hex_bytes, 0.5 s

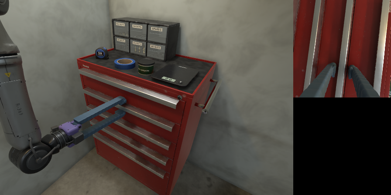R -119 471 633, 53 16 84, 8 -99 14, 47. Camera 571, 2 54 84, 100 -4 0

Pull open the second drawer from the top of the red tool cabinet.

7FC7EE79D800800800FFA
